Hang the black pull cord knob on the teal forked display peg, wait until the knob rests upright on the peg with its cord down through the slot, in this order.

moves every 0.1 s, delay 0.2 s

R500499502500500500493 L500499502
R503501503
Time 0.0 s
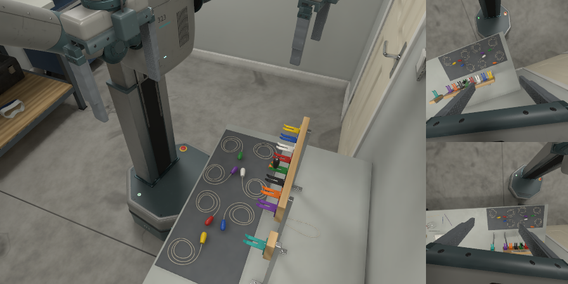C548 R457587360500600500555500583128e377547371 L555602424500600500555500583128e570562504

R508504503499499499484
R517509505499498498500
R528515507498497497472
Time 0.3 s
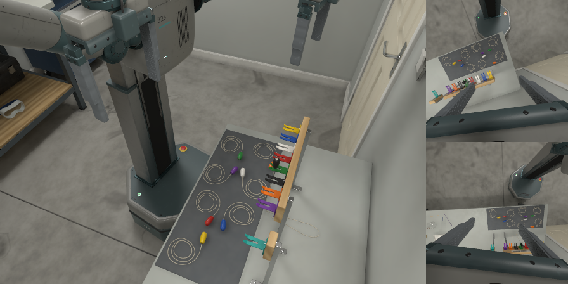C548 R458588360500600500555500583128e378547371 L555602424500600500555500583128e570562503

R539522509498496497500
R549529511498495497488
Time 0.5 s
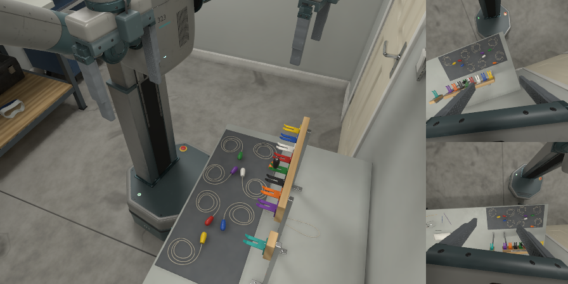C548 R460589361501600500555500584112e378547371 L555602424500600500555500583128e570562503

R555533512498495496500
R559535513498495496487
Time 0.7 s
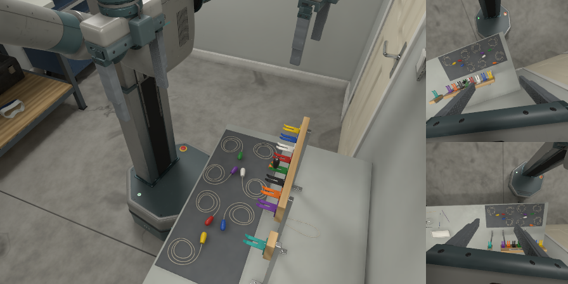C548 R465592362502600499553500585100e382545370 L555602424500600500555500583128e570562503

R560536514498495495500
R561536514498495495488
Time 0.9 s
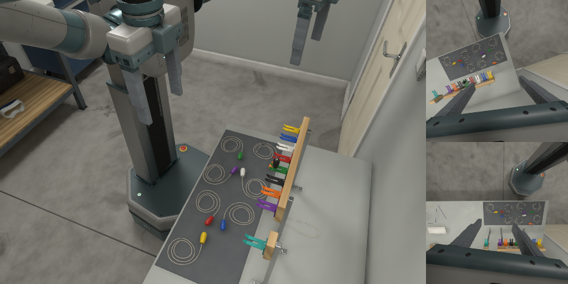C548 R473597363503600498551500586088e387543370 L555602424500600500555500583128e570562503

R562536514498495495500
R562536514498495495489
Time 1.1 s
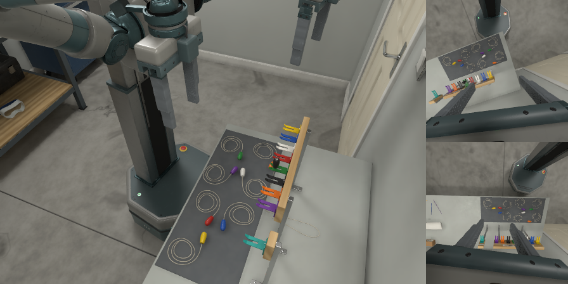C548 R483603365505600497548500587075e394541369 L555602424500600500555500583128e570562503

R562536514498495495500e556505490 L499499502
R562536514498495495491e557512487
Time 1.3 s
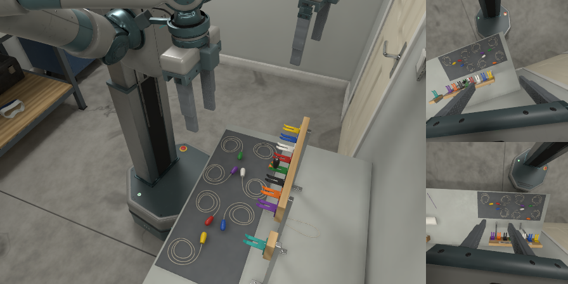C548 R492608367507600496546500589063e402540368 L555602424500600500555500583128e570561503

R561537513498495495500e557520484
R559537512498496495495e557523485
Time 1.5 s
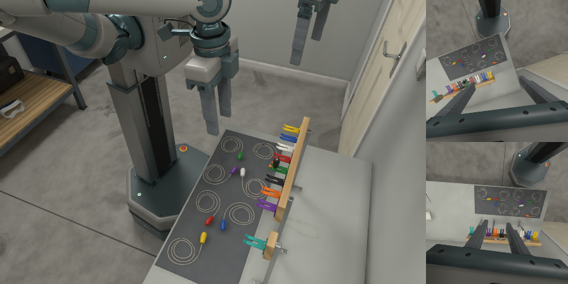C548 R502614369509599495544500590052e411539368 L555602424500600500555500583128e570561503

R556539511499496496500
R552540511499497496500
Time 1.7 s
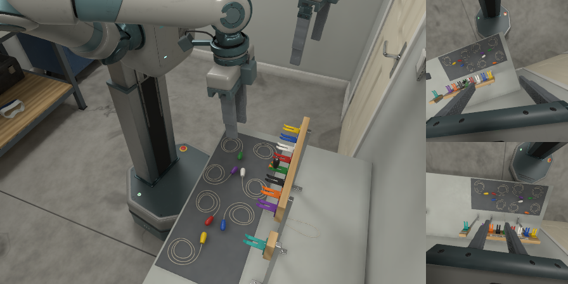C548 R512620371511599494541501591043e420541365 L555602424500600500555500583128e570561503

R544541509
R536541507
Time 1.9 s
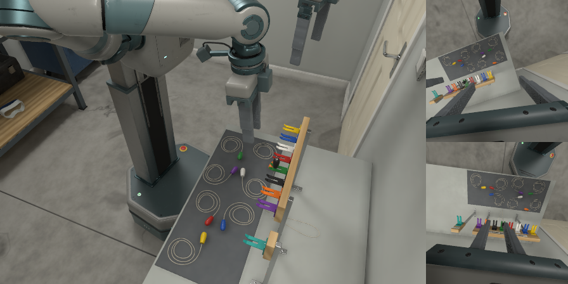C548 R521626372513599494539501592038e428545364 L555602424500600500555500583128e570561503

R526537504
R516530502
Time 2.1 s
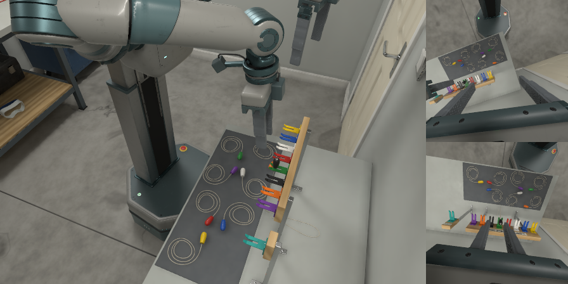C548 R528633374515599494538500592038e436547363 L555602424500600500555500583128e570561503

R509519501
hold
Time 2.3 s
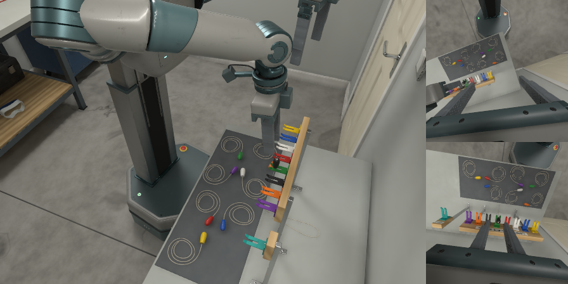C548 R533639374515599494538500593038e442549363 L555602424500600500555500583128e570561503

R501503502
hold
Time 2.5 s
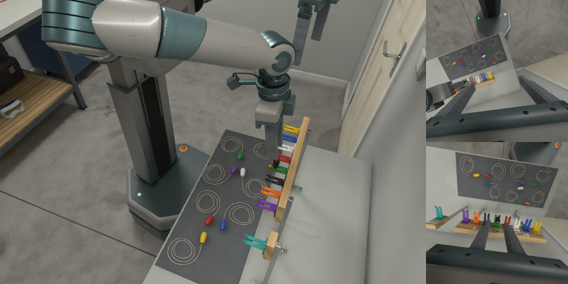C548 R535643374515599493538500593038e445551363 L555602424500600500555500583128e570561503

hold
hold
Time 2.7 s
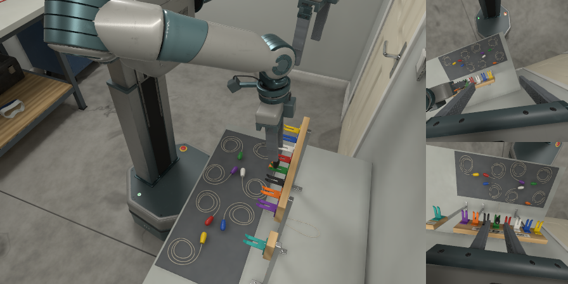C548 R535644374516599494538500593038e445551363 L555602424500600500555500583128e570561503

hold
hold
R499498502
